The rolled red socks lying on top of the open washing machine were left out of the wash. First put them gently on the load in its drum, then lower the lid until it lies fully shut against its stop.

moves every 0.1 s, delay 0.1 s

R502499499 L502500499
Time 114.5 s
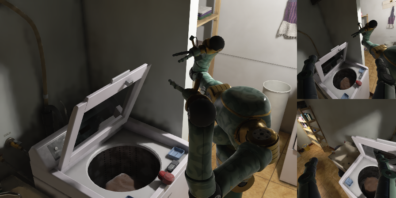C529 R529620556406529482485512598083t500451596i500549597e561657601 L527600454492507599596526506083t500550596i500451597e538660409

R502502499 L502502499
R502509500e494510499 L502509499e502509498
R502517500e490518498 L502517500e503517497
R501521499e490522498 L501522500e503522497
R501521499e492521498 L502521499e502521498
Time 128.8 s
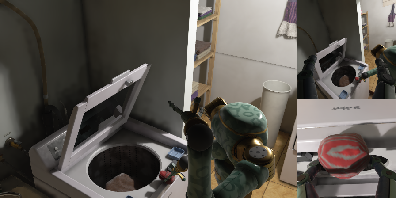C529 R525789565453583531445500416060t500460596i500531597e603727557 L527618453492507599596526506083t500550596i500451597e539677407

Ri500495500
Ri500495500
Ri500495500
Ri500495500
Ri500495500
Ri500495500
Ri500495500
Ri500495500
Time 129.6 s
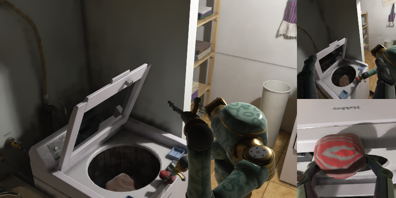C529 R526789565453583531445500416056t500458596i500525597e603727557 L527618453492507599596526506083t500550596i500451597e539677407

Ri500495500
Ri500495500
hold
Ri500494499
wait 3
Ri500494500
hold
Rt500511501i500494499
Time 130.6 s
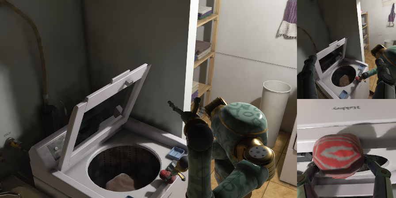C529 R526789565453583531445500416055t500457596i500523598e603727557 L527618453492507599596526506083t500550596i500451597e539677407

Rt500520500i500482494
Rt500527498i500472488
Rt500528497i500469486
hold
hold
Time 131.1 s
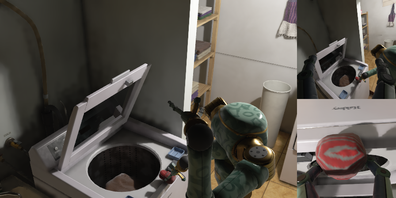C529 R526789565453583531445500416045t500466596i500522597e603727557 L527618453492507599596526506083t500550596i500451597e539677407

Rt500525496i500469486
R501492500
R501479500t500524496
R498467503
R492459506
R481463513e489498516
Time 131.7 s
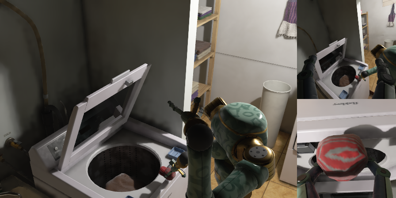C529 R525779566453583531445500417044t500467596i500522597e604724561 L527618453492507599596526506083t500550596i500451597e539677407

R468476521501500501500
R458488526
R455495529500501501500
R455498529
R455499529
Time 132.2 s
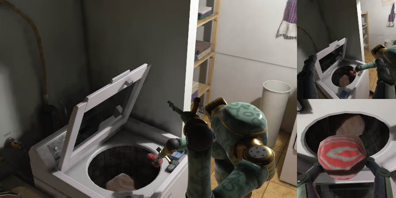C529 R504770578453582532444500417044t500467596i500522597e585726571 L527618454492507599596526506083t500550596i500451597e539677407

R455499528501501501500
R455499528
R457499527
R461498525
R466498522501501501500
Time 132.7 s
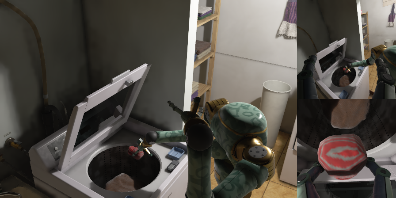C529 R479770594452581533444500417044t500467596i500522597e560723574 L527618454492507599596526506083t500550596i500451597e539677407

R471498519
R480499512
R492499505
hold
hold
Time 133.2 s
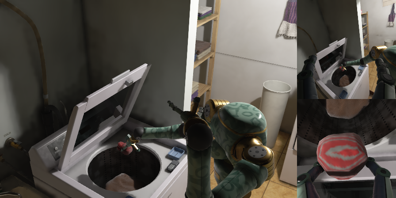C529 R467770601452581534443500418044t500467596i500522597e549720573 L527618454492507599596526506083t500550596i500451597e539677406

hold
hold
hold
R501498498
hold
hold
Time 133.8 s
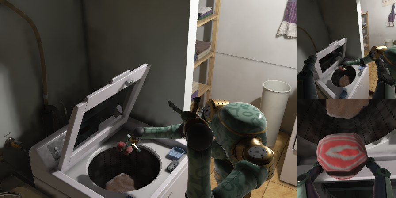C529 R468770601452581534443500418044t500467596i500522597e549720573 L527618454492507599596526506083t500550596i500451597e539677407

R502499499
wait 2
R501502499e498503499 L502503500e500503500
R501507499e498507501 L502508500e500509500
R501513500e498512503 L502514499e500514500
R501518500e498517503 L502519499e500520500
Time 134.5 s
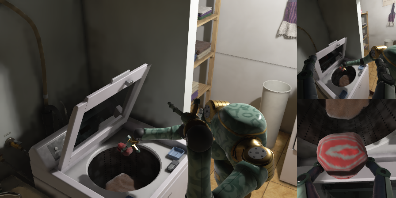C529 R468772601452581534443500418044t500467596i500522597e549724573 L527620454492507599596526506083t500550596i500451597e540680406

R501523499e498520502 L502523499e500524500
R502527499e497520500 L501527499e501528500
R502523500e497519500 L501525499e500525500
R501518500e498518501 L502519499e499520500
R501517500e499518502 L502518500e499519500
